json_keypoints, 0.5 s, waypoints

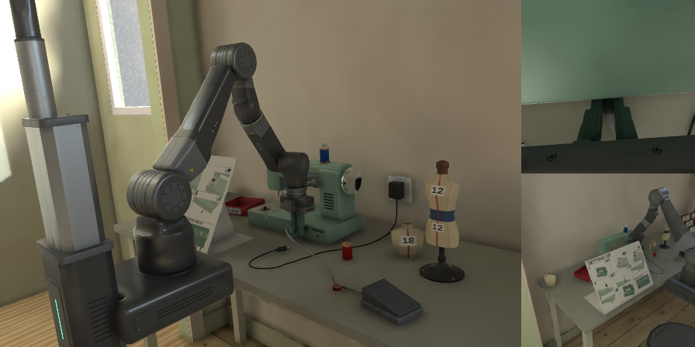R 535 -5 34, -2 0 -100, 0 -100 0, 12. Base. Camera -446 -937 524, 65 73 -21, 73 -68 -8
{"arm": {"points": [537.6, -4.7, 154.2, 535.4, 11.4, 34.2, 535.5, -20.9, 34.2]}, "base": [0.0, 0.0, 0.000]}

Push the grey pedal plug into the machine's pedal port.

{"arm": {"points": [547.1, -4.3, 154.6, 547.9, 5.1, 34.6, 548.0, -14.9, 34.7]}, "base": [-0.1, 0.0, 0.000]}
